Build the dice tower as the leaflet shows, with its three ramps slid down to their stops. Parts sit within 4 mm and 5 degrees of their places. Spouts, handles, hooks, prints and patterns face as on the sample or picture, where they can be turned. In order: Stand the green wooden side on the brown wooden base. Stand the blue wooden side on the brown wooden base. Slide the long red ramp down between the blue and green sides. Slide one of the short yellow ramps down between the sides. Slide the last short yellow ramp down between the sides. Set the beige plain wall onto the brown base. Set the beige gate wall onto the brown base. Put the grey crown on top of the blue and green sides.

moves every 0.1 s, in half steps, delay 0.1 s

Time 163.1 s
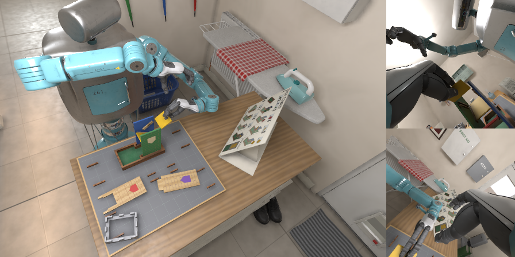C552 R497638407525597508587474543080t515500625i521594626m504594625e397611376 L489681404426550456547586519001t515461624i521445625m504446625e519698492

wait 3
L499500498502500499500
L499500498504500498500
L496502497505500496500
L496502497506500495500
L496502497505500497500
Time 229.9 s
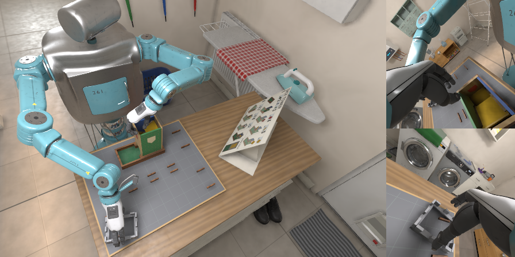C552 R456716299501600499519499402096t515488623i521606624m504606626e387650355 L465674379502600502586497550024t515473624i521434626m504433625e522644445

L571524445510496502500
L567524449509496500500e479504470
L554518459506496499500e480498472
L536510474504498500500e484498481
L520506486
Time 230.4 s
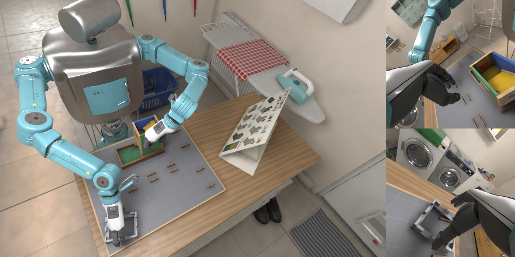C552 R456716299500600499519499402096t515488623i521606624m504606626e386650355 L482678366501599511584494553024t515473624i521434626m504433625e517646438

R500500500 L508504494
hold
hold
hold
hold
hold
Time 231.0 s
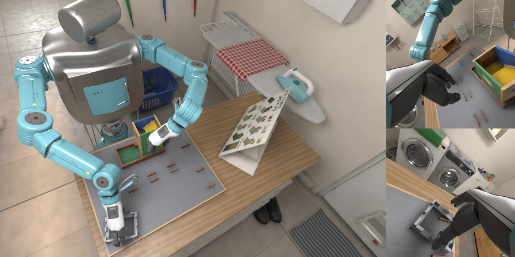C552 R456716299501600499519499402096t515488623i521606624m504606626e386650355 L485679364501599512584493554024t515473624i521434626m504433625e516646437

hold
R498504501
R498510501
R499518503
R499522503501500502500
R497526504
R499528503
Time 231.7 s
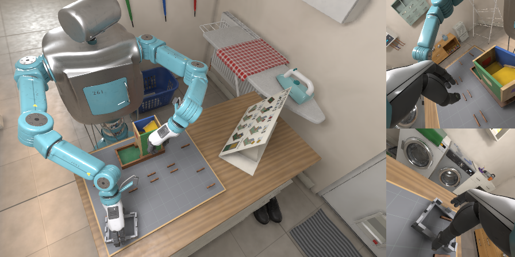C552 R455719299500600500519500402096t515488623i521606624m504606626e387652355 L484679364501599512584493554024t515473624i521434626m504433625e516646437

R499522503
R500516500
R500512500
hold
R500502500
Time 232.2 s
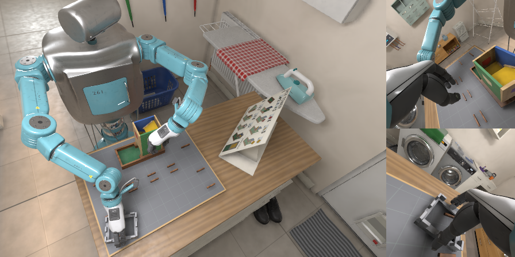C552 R455724300500600500519500402096t515488623i521606624m504606626e387655355 L485679364501599512584493554024t515473624i521434626m504433625e516646437

hold
hold
Rt500506501i500495501m500496499
hold
Rt500506501i500495501m500495500
Rt500501501i500499501m500494501
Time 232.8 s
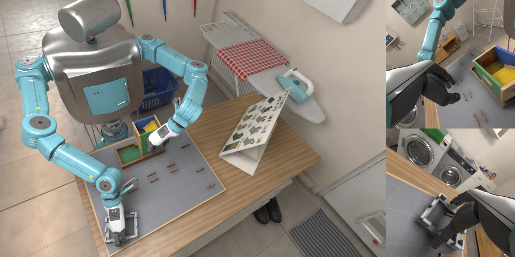C552 R455725300500600500519500402096t515491623i521602625m504602625e387655355 L485679364501599512584493554024t515473624i521434626m504433625e516646437

Rm500494501
Rt500503501i500496501m500499500
Rt500509502i500492501
Rt500514503i500490502m500498500
Rt500514502m500496500
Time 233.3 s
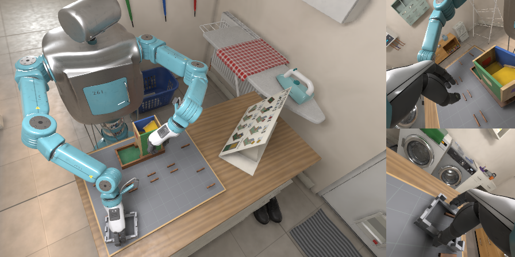C552 R455725300500600500519500402091t515493625i521599626m504600625e387655355 L484679364501599512584493554024t515473624i521434626m504433625e516646437

Rt500513502i499491501m500495500
hold
Ri499490501
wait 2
R500496500
R500490500e500488500
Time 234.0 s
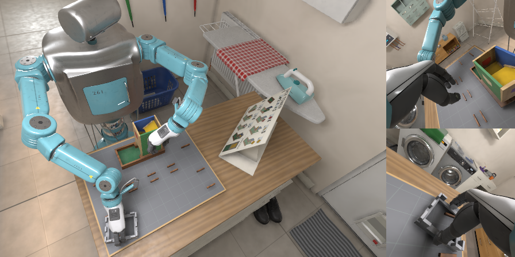C552 R455725300500600500519500402089t515495625i521598625m504599625e387655355 L485679364501599512584493554024t515473624i521434626m504433625e516646437

R501478502e497480499
R501468506500498500500e492474497
R496456520
R493446537500498500500
R490438558500496500500
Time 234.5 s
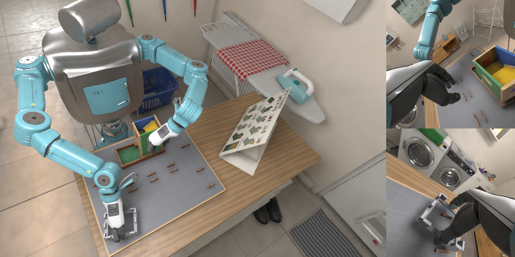C552 R455717302500600500520500402089t515495625i521598625m504599625e385649355 L485679364501599512584493553024t515473624i521434626m504433625e516646437

R488436574500494500500
R488436583502494499500
R487436586503494501500e469440504
R487434586501494502500
R487436586501494502500
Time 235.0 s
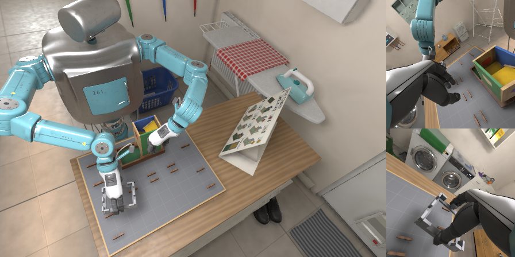C552 R452700323500600499525499403089t515495625i521598625m504599625e375634353 L484679364501599512584493553024t515473624i521434626m504433625e516646437

R487436586
R487436586503494501500e483448517
R487436586503494501500
R487434586501494502500
R487434586500494500500
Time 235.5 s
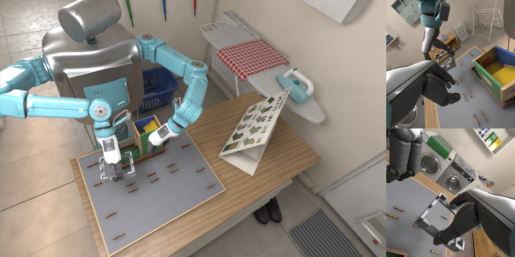C552 R448683346500600500530499405089t515495625i521598625m504599625e369621357 L485679364501599512584493554024t515473624i521434626m504433625e516646437

R490436587500494500500
R498444585503494501500t499511502i500491502m500495501
R512456583503492501500e523462531
R533476580501490502500
R550492578500488500500
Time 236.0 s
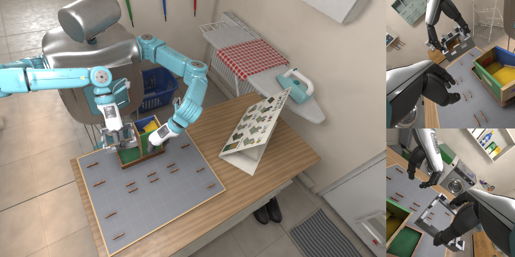C552 R448668368500600499536499407089t515494625i521598626m504598626e370610363 L484679364501599512584493554024t515473624i521434626m504433625e516646437

R565504578500488500500
R571510575502488499500
R567514568502488499500e572504537
R558516559500488500500e561504536
R539518541500492500500 L500500500
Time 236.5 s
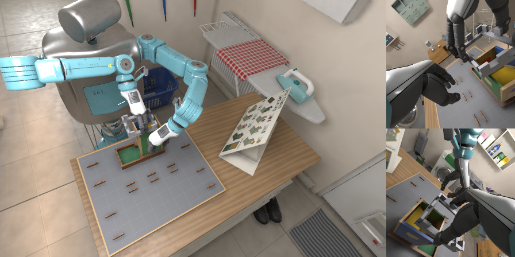C552 R465670387500600500546500411089t514494625i521598626m504598626e389609372 L485679364501599512584493553024t515473624i521434626m504433625e516646437

R523520525500494500500e529520506
R511518510e516526492
R504512503501500497500t501512502e508522489
R500506500e503512492
hold
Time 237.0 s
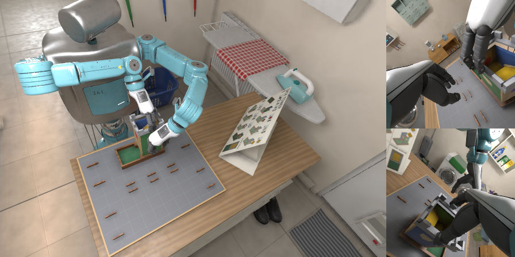C552 R470674392500600500549500413089t515494625i521598626m504598626e397613374 L485679364501599512584493554024t515473624i521434626m504433625e516646437

hold
hold
hold
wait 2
R500500500498500501500
R502502499497500504500e508512498
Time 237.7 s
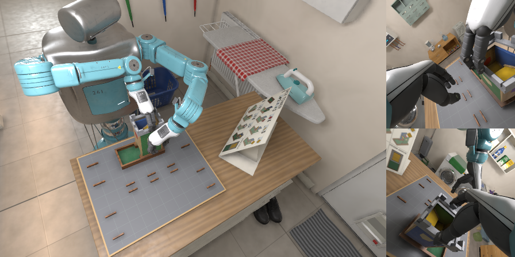C552 R469674392501600500549499413089t515494625i521598626m504598626e397614374 L485679364501599512584493554024t515473624i521434626m504433625e516646437

R502502499497500504500e511520495
R502502499496500502500e509516496
hold
hold
hold
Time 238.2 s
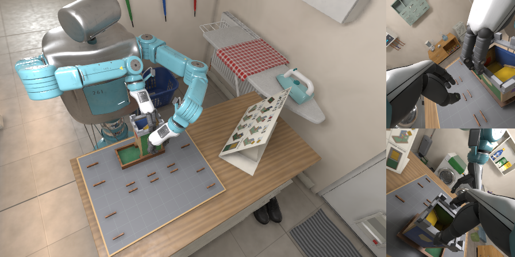C552 R470675392499600497549498413089t515494625i521598626m504598626e399617373 L485679364501599512584493553024t515473624i521434626m504433625e516646437

R500500500
hold
hold
Rt502511502m499496500
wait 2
R500502500t500519503i500486502m500493501
